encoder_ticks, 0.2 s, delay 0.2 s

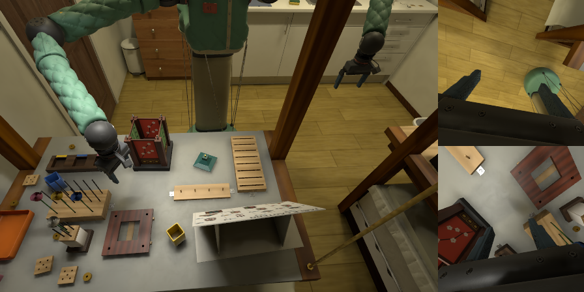R joints 80 57 -93 90 -95 79 -27, 823 -437 207, -1 0 -100, 87 -49 -1, 66. L joints 17 108 -39 126 92 -62 27, 479 598 284, 0 0 -100, 0 -100 0, 110. Torso joints 828. Base. Camera 1317 -161 937, -62 10 -78, 12 99 3
2960,2700,990,3073,963,2945,1742,66,2236,3274,1604,3480,3091,1337,2356,110,828,0,0,2048

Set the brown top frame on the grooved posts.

2913,2611,985,2911,956,2886,1449,66,2237,3276,1602,3481,3091,1340,2355,110,828,0,0,2048
